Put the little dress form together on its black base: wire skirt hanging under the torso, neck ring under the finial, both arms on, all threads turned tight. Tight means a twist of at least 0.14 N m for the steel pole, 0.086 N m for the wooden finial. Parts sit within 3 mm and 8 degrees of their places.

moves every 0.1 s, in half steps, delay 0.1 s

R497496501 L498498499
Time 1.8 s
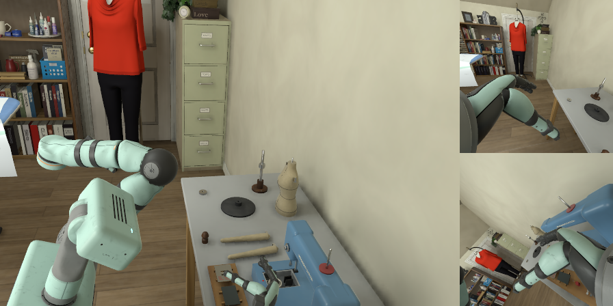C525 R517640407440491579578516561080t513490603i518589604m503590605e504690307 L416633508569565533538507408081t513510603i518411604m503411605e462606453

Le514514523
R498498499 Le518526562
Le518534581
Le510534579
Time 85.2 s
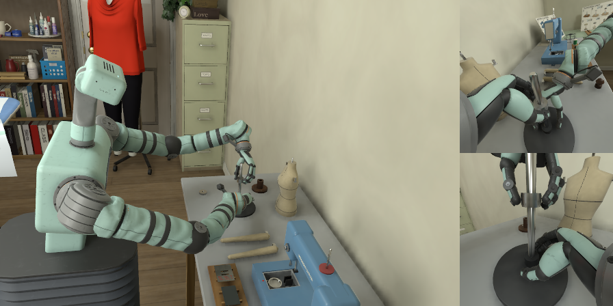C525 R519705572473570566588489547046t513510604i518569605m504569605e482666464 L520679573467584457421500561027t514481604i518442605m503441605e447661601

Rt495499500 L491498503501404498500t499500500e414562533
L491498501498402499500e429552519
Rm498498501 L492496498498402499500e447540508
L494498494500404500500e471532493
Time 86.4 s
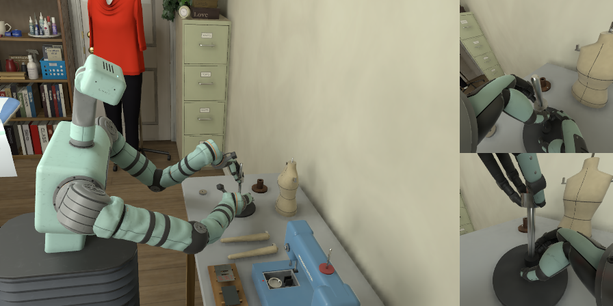C525 R519705572474570567588488547046t513510604i518569605m503569606e482666465 L519678573555583495494498400028t512481605i518441605m503441605e439689571

Rt494500500
hold
Lt500496500i500504500m500504500
L499498497504500501500t500495500i500505500m500505500
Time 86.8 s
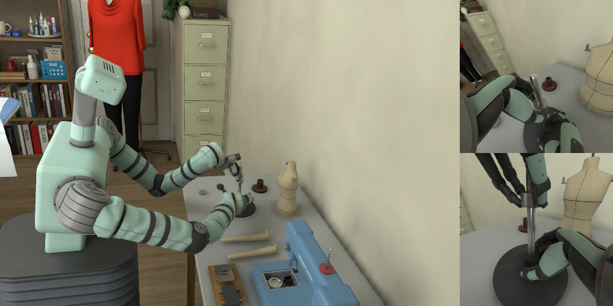C525 R519705572474570566588489547046t513510605i518569605m503569605e482666464 L519679573555584497497499400028t512481605i518441605m503441605e440689571

L499498496t500495500m500505500
L499498497501500503500t500501500i500501500m500506500
Lt501496499i500503499m500502499
Rm499498499 Lt501490497i500507498m501503498
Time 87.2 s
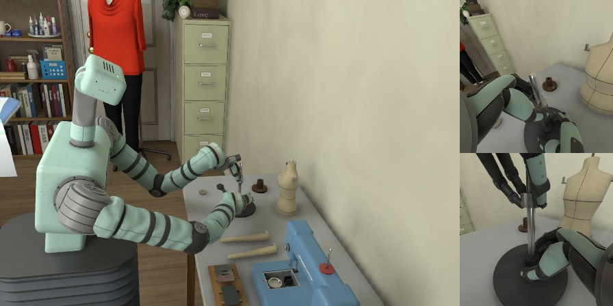C525 R519705572473570566588489547046t513510605i518569605m503569606e482666464 L519679573554584499497500400022t513479605i518444606m503444606e440689570

Rt495500499 L500500500500512500500t501485496i499509498m501504498
L501500503500550500500i499509498m500505498e473500571
L502498507500586500500
R497508501 L502498507500602500500i500509497
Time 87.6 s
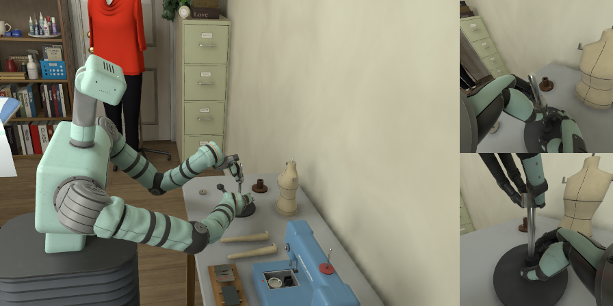C525 R519705572473570566588489547046t513510604i518569605m503570605e482666465 L519679573552585486472501404020t513477604i517445605m503444605e435688584

Rm499497500 L502500507500604500500
L504500506497604501500
Rt495500500 L505498504497604501500e479460558
L508498502498604499500
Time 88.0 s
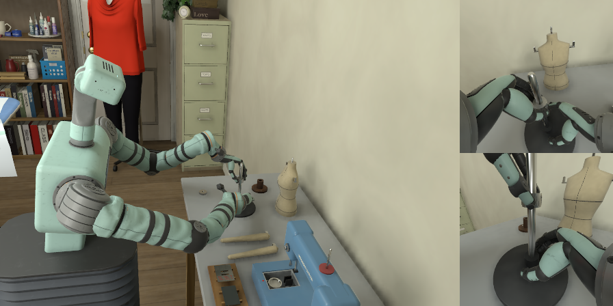C525 R519705572473570566588489547046t513510604i518569605m503569605e482666465 L519679573530585457418500443020t514477604i518445605m503445605e427680603

L508498501496602499500e532462510
Rm499497501 L506498500496602499500e559458492
Rm499497501 L507498498498602499500
L508498496498602499500
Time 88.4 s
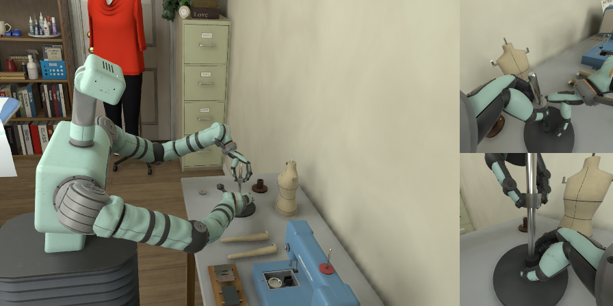C525 R519705572473570566588489547046t513510604i518569605m503569605e482666465 L519679573491584447401500517020t514477604i518445605m503445605e433672606

R496506499 L506496496499590497500
Rt495501500 L503496497501550498500t498487497
Rt495502500
Rm499499500
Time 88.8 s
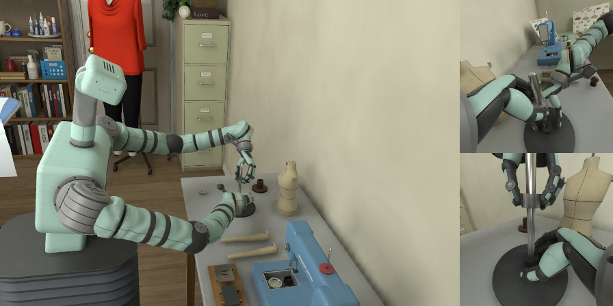C525 R520705572474570567588489547047t513509604i518569605m503568605e482666465 L519679573463584461429501570020t514477605i518445605m503445605e450658599

L498496499500500500500
hold
Rt495502500
R496508499 Lt499491498i500506499m501503499
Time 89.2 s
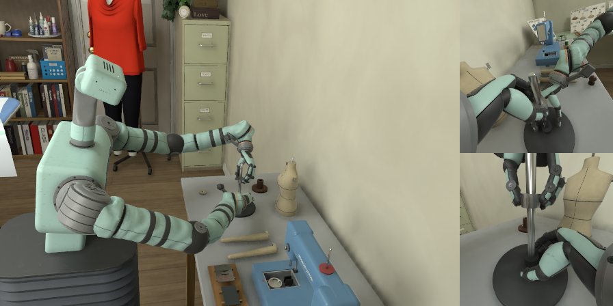C525 R519705572473570566588489547046t513509605i518569605m503568605e482666465 L519679573463584461429501570020t513477605i518445605m503445605e450658599

Lt500498500i500501500m500501500
Rm499499500 Lt500501500i500499500m500499500
Lt500501500i500499500m500499500
Lt500502500i500498500m500498500
Lt500502500i500497500m500497500
Lt500502500
Li500499500
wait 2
Rt495502499
hold
L498498499500486500500
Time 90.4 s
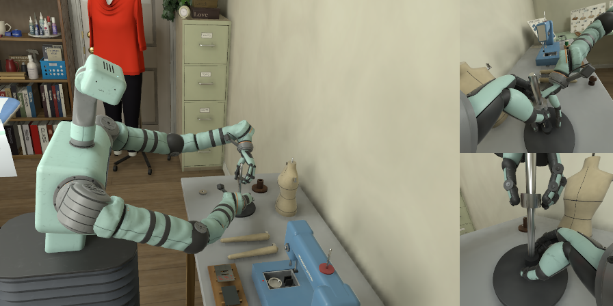C525 R519705572473570566588489547046t513510605i518569605m504569605e482666465 L519679573463584461429501570028t513481605i518441605m503441605e450658599

L497500501502446501500e447552529
Rm498498501 L492500504502410501500
Rt494502500 L490498505500396500500e405570541
L491498501498394499500e419554524
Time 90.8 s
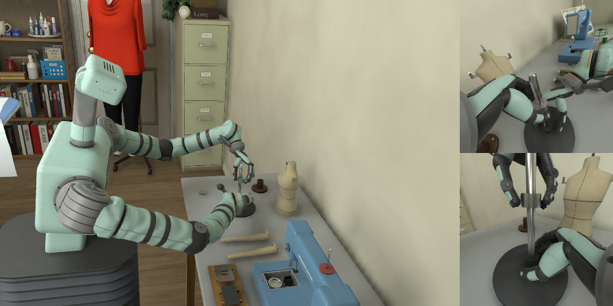C525 R519705572474570566588489547046t513510604i518569605m503569605e482666465 L519679573484585450405500530028t513481605i518441605m503441605e439667605

L492498498498394499500e440542510
L491498495498394499500e467534492
L492500493500394500500e497534470
Rt495502499 L496500492500394500500e529536442
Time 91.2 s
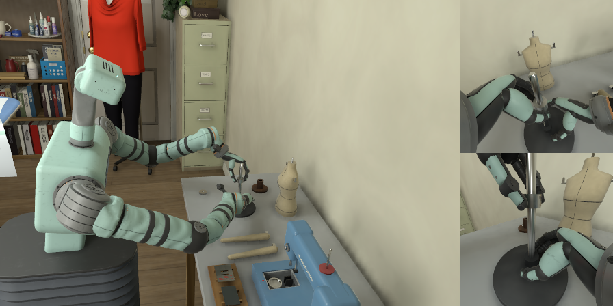C525 R519705572474570567588488547046t513510605i518569605m503569605e482666465 L518679573525584452412499452028t513481605i518441605m503441605e426677608

Rm499499500 L498498493500392500500
L498496493503392499500e564546367
Rt495503500 L501496490503394499500e564546319
L500500487501406503500e554524320
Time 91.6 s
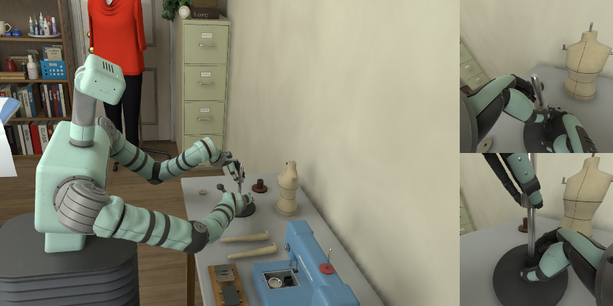C525 R519705572474570567588488547046t513509604i518569605m503569605e482666465 L519678574554583484474499404029t513482605i518441605m503441605e434686589

Rm499499501 L497502489503446505500e530504394
L497500495505482504500
hold
L500500500
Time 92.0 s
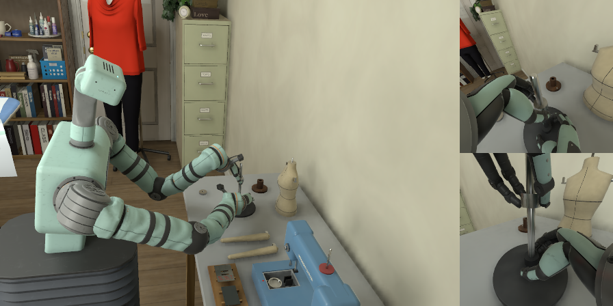C525 R519705572474570567588488547046t513510605i518569605m503569605e482666465 L518678573555584504508500400029t513482605i518441605m503441605e441689565

hold
Lt500496500i499501500m501502500
Lt500493500i499505500m501506500
L500500500500502500500t500493500i500505500
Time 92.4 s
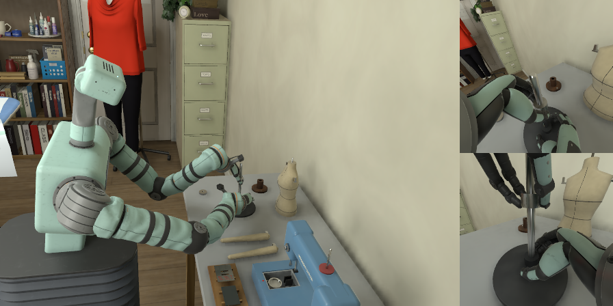C525 R519705572474570567588488547046t513510605i518569605m503569605e482666465 L519679573554584504507500400024t513479605i518442605m504443606e441689565

Lt500496500i500506500m500506500
Rm499498500 Lt500494498i500503499m500502499
Lt501488496i500506498m500503498
L501500498499502502500t501484495i499508497m500504498
L501498503500534500500m500505498
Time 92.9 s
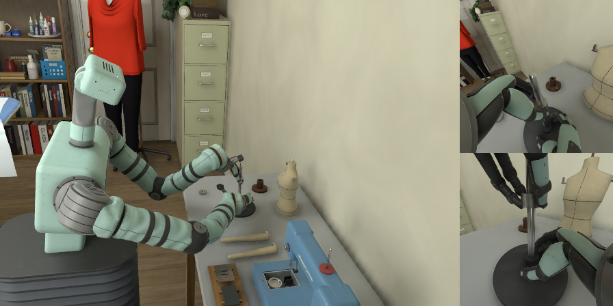C525 R519705572474570567588489547046t513510605i518569605m504569605e482666465 L519679573554584504507500400021t513477605i518444606m504444606e441689565

L504498508500578500500i499509497
L503500509500604500500t501487496e446474669
L501500509497612501500
L502500507499614502500
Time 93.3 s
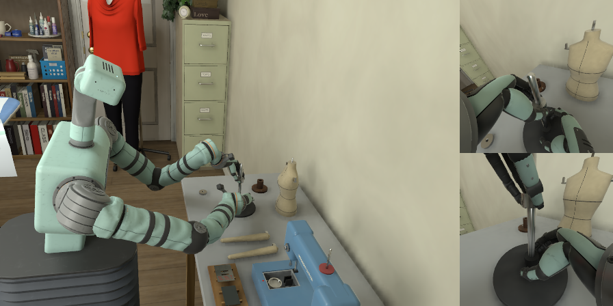C525 R519705572474570566588489547046t513510605i518569605m504569605e482666465 L519679573550584479460501408020t513476604i517445605m503444605e434687587

Rt495502499 L504500506499614502500
Rm499498500 L507498504497612501500
L509498505496610499500e524460518
L510498503496610499500e553460492
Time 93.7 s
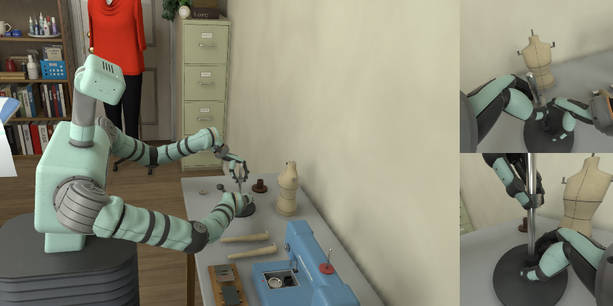C525 R519705572474570566588489547046t513510604i518569605m504569605e482666465 L519679573515585450405499470019t514476604i517445605m503444605e427676607

L509498499496610499500e582446474
Rt494502500 L509498499498610499500t498486496i500507498e602428457
L509498497498608499500
L506496496499580497500
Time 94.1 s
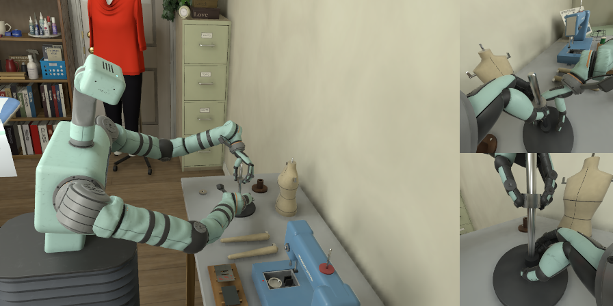C525 R519705572474570566588489547046t513510604i518569605m504569605e482666465 L519679573472584453413499550020t515477604i517445605m503444605e443665603

L503496497501536498500
Lt496485496
L500496500
Rm499497500 L500498500500500500500
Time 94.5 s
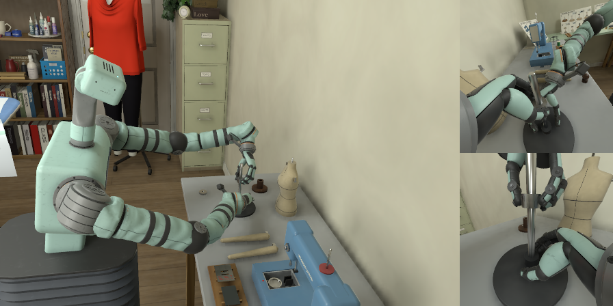C525 R519705572474570566588489547046t513510604i518569605m504569605e482666465 L519679573458584465436500577020t515477605i518445605m503445605e454654596

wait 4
Lt498492498i500504499m500502499
Lt500499500i500501500m500501500
Rm498497500 L503496499502500501500t500501500i500499500m500499500
Lt500501500i500498500m500498500
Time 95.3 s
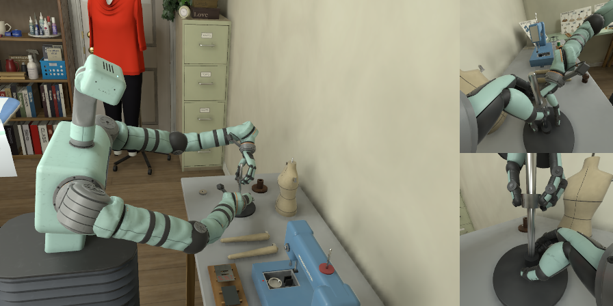C525 R519705572473570566588489547046t513510604i518569605m504569605e482666465 L519679573458584465436500577022t515478605i518444605m503444605e454654596

Lt499501500i500498500m500497500
Lt499501500i500497500m500497500
Lt499501500i500499500
Lt499501499i500501500
Rm499497500
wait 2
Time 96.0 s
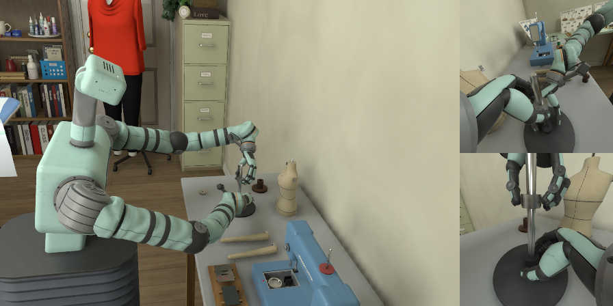C525 R519705572473570566588489547046t513510605i518569605m503569605e482666465 L520679573458584466436500577027t514481604i518443605m503441605e454654596

Li500499500
L497498501500480500500t499500500i500498500
L495498503500440500500
L492498504500408500500
L490498505500394500500e397574551
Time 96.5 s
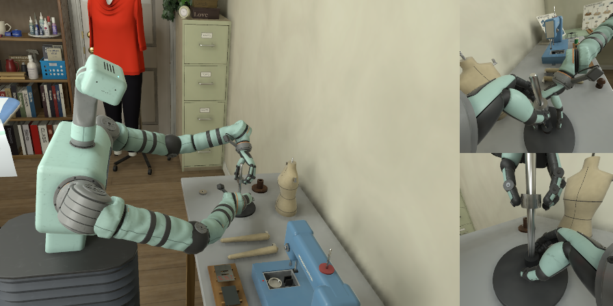C525 R519705572473570566588489547046t513510605i518569605m503568605e482666465 L520679573470584456416499555028t513482604i518441605m503440605e447660601

R496506499 L491498503498392499500e409560534
L492498499498392499500e429546519
L491498495501392498500i500499500e457534503
L492498493501392498500e489532482
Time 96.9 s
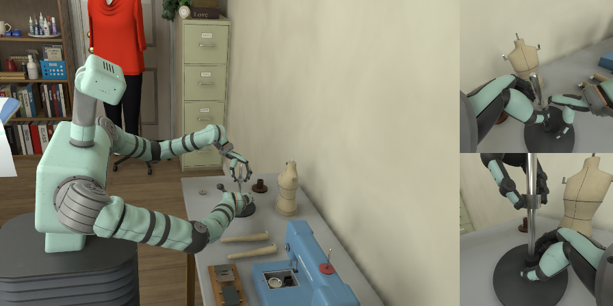C525 R519705572474570566588489547046t513510605i518569605m503569605e482666464 L519679574511585448403499477028t513481604i518441605m503440605e428673609

L494498492498392499500e521534454
R499508497 L496498492500392500500e548540421
Rm500497500 L497496491502390501500
Rt495503499 L499496489503390499500e569554325
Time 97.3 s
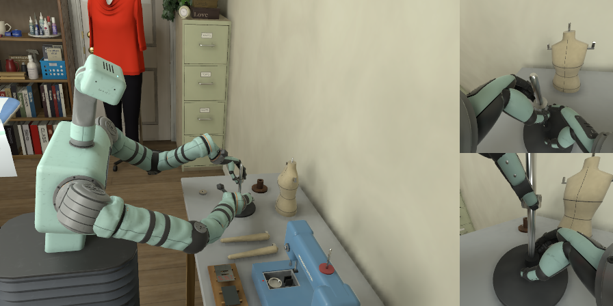C525 R519705572473570566588489547046t513510605i518569605m503569605e482666465 L519679573547584472451498413029t513481604i518440605m503440605e430681600

L499498489504408501500e552540319
Rt495503500 L497500491503450503500
Rm499498501
R496506501
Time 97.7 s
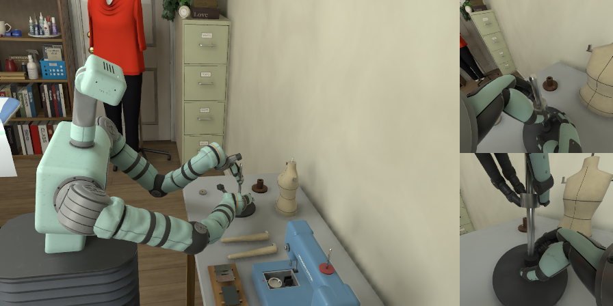C525 R519705572474570567588489547046t514510604i518569605m504569605e482666465 L519678573555583499501498400029t513482604i518440605m503440605e440689570

R496508501 L500500500501500503500
Rm498498500
Rt494502499
hold
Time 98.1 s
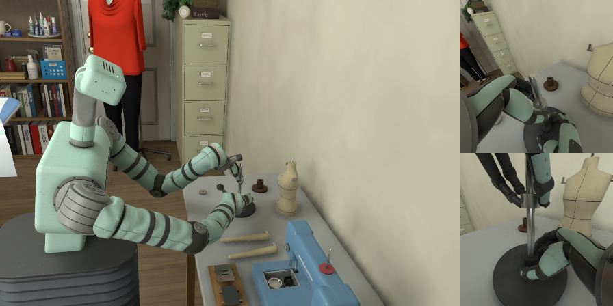C525 R519705572474570567588488547046t514510604i518569605m504569605e482666465 L519679573554584500501499400029t513482604i518440605m503440605e441689569

hold
L499498502
hold
Rt494502500 L499498502
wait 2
